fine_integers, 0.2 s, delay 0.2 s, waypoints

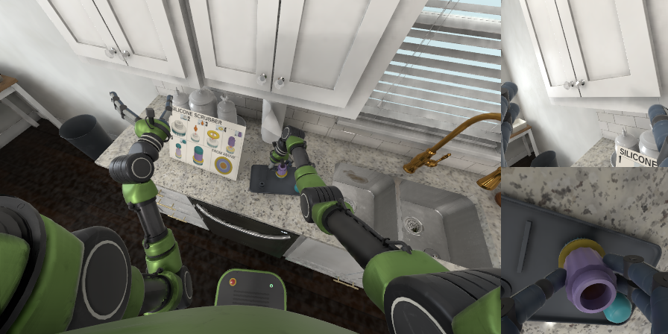R 654 -105 986, 8 -20 -98, 40 -89 22, 36, tips 0 -24 143, 12 26 146, -12 31 146. L 561 365 1448, 86 47 21, 51 -79 -34, 126, tips 0 75 145, 12 -74 147, -12 -74 147. Base. Head 5 57. Camera 103 5 1828, 54 5 -84, 9 -100 0
65431,-10515,98586,28622,6045,592,3588,0,-2422,14322,1151,2647,14610,-1152,3106,14609,56077,36508,144845,-16414,-1169,-18639,12610,0,7516,14544,1151,-7403,14656,-1152,-7404,14656,0,0,0,852,9962

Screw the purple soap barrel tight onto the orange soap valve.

64973,-10467,97906,29265,-2324,-451,2127,0,530,13069,1151,-36,13702,-1151,326,13775,56149,36631,144827,-16426,-1182,-18638,12610,0,7519,14542,1151,-7410,14652,-1152,-7410,14652,3,24,3,852,9962
